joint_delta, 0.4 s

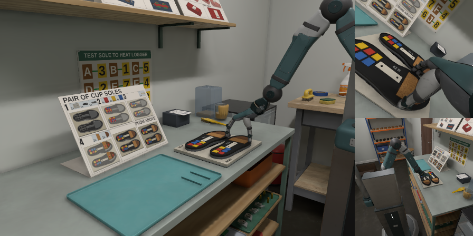R joints 80 24 132 -14 10, 161 -465 48, 11 -2 -99, 3 -100 2, 88, tips 16 -5 124, 24 99 125, 7 98 125. Torso joints 630. Base. Camera 1167 60 422, -73 -64 -25, -66 75 0

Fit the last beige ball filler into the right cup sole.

R513442526596426500t500500500i500500500m500499500
